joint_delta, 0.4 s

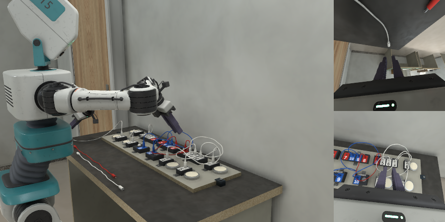R joints 92 55 -90 116 60 -75 65, 554 -234 180, 58 -1 -82, 0 -100 2, 18. L joints 101 62 -130 108 72 -109 -11, 308 515 83, -37 69 -62, -86 -50 -5, 19. Torso joints 355. Base. Camera -234 -1322 554, 55 81 -21, 82 -56 -3

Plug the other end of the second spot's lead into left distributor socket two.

L446466483468479525486500 B500500500
